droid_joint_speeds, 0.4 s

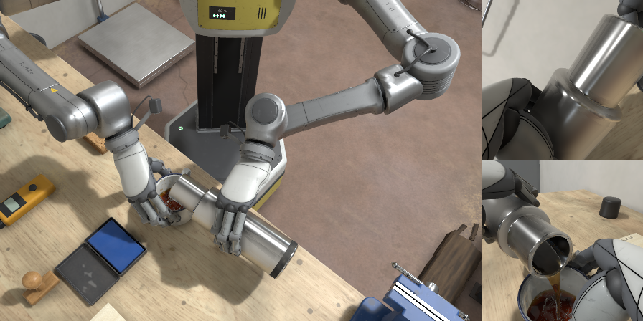R joints 73 76 -73 108 -104 38 -112, 624 -179 54, 1 50 -87, 100 -2 -1, 75, tips 11 5 134, 25 97 135, 7 96 135, -11 92 131. L joints 86 37 -90 105 17 -61 79, 726 -60 89, 52 1 -86, -73 52 -44, 51, tips 13 -16 133, 25 -81 134, 7 -86 135, -11 -91 131. Torso joints 650. Camera 1010 -123 806, -53 11 -84, 9 99 7

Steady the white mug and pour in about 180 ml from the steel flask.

[0.00, 0.00, 0.00, 0.00, 0.00, 0.00, 0.00, 0.42, 0.000, 0.000, 0.000, 0.000, 0.000, 0.000, 0.000, 0.000, 0.000, 0.000, 0.000, 0.000, 0.02, -0.01, -0.01, 0.00, 0.00, -0.03, -0.03, 0.65, 0.000, 0.000, 0.000, 0.000, 0.000, 0.000, 0.000, 0.000, 0.000, 0.000, 0.000, 0.000, 0.000]
